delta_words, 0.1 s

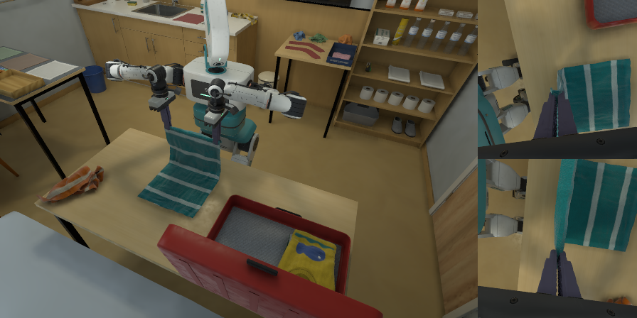R -313 739 1002, 3 100 -2, -40 -1 -91, 4. L -78 739 900, -4 100 1, -40 -1 -91, 4. Base. Camera 968, 2 69 73, 100 -3 0

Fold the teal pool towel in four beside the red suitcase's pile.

R left 10 down 13 near 19 tipaway 1 close 2 L left 8 down 13 near 21 tipaway 1 tipright 1 close 4
